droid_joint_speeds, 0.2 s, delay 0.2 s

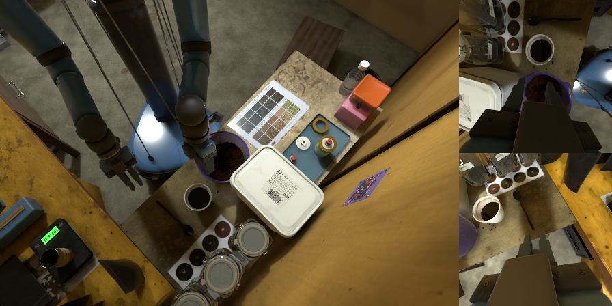R joints -17 -17 116 0 -59 0, 454 -100 119, 62 19 -77, 29 -96 0, 18. L joints -14 -1 120 -3 -100 -53, 474 134 183, 34 -2 -94, -85 -43 -30, 44. Torso joints 710. Base. Camera 718 146 952, -32 9 -94, 28 96 0

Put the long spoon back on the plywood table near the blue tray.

[0.00, 0.00, 0.00, 0.00, 0.00, 0.00, 0.81, -0.23, 0.39, -0.68, 0.05, 0.00, -0.93, 0.53, 0.000, 0.000, 0.000, 0.00]
